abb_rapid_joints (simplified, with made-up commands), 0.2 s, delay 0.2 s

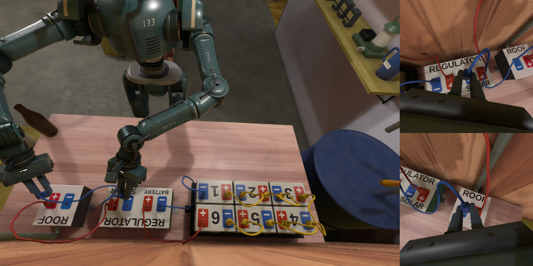R joints 89 43 -96 79 77 -52 8, 655 -240 210, 54 15 -83, 49 -85 16, 17. L joints 83 16 -86 72 59 -61 35, 654 15 214, 56 -20 -80, -43 -90 -8, 17. Torso joints 485. Base. Camera 768 226 836, -49 5 -87, -1 100 6
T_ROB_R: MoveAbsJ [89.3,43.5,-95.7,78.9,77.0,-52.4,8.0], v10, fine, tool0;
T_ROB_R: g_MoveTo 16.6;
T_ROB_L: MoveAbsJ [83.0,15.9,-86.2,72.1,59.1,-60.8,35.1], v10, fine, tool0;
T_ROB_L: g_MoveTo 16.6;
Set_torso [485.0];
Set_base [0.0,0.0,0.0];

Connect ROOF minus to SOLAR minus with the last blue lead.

T_ROB_R: MoveAbsJ [80.3,44.3,-93.9,78.7,67.0,-36.8,23.3], v200, fine, tool0;
T_ROB_R: g_MoveTo 0.0;
T_ROB_L: MoveAbsJ [75.1,13.4,-86.8,68.8,44.3,-49.7,48.2], v200, fine, tool0;
T_ROB_L: g_MoveTo 0.0;
Set_base [0.0,0.2,0.0];
